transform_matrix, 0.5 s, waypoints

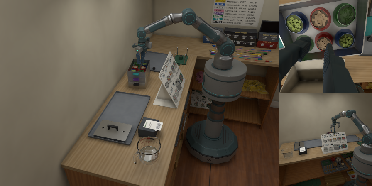R 685 194 204, 0 0 -100, -34 -94 0, 34. Base. Camera 161 1871 1116, 26 -78 -58, -96 -29 -3
matrix: 0.940 -0.342 -0.004 0.685 -0.342 -0.940 -0.001 0.194 -0.003 0.002 -1.000 0.204; gripper: 0.034
base: 0.000 0.000 0.000

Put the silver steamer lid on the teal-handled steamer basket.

matrix: 0.939 -0.344 -0.001 0.685 -0.344 -0.939 -0.001 0.193 -0.001 0.001 -1.000 0.204
base: 0.000 0.056 0.000
